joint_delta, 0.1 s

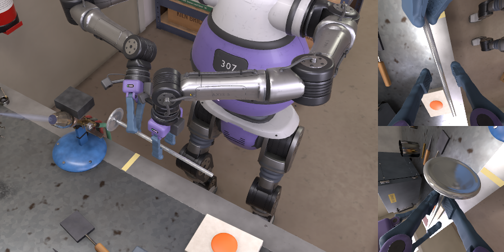R joints 80 40 -82 116 -138 62 -19, 555 -75 170, 70 36 -62, -64 -8 -76, 8. L joints 102 10 -99 69 106 -84 148, 560 23 165, 0 -8 -100, -100 0 0, 40. Torso joints 283. Camera 1179 477 1081, -57 -35 -74, -53 85 1

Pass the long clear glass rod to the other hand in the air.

R500500500501500500501497 L511505508502505486500515
